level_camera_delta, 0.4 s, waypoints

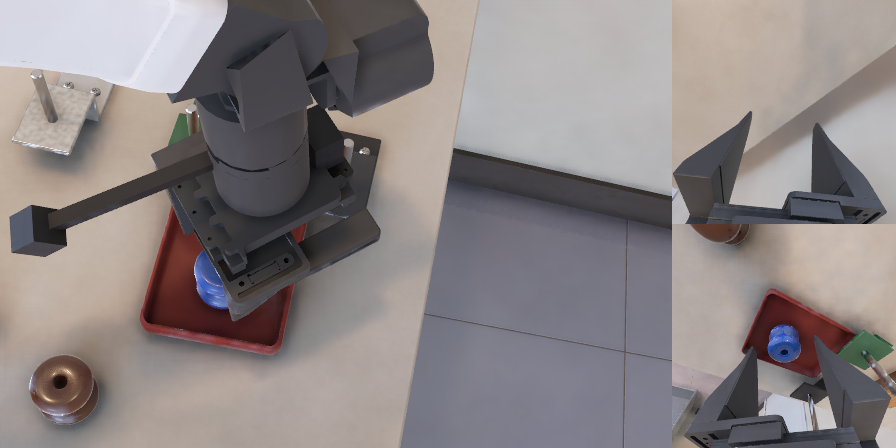R -39 557 256, 7 100 4, -50 1 86, 71. L -269 491 827, 1 100 2, -43 -2 90, 75. Camera 1401, 7 88 46, 100 -8 0

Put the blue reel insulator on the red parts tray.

R496444498501500498504
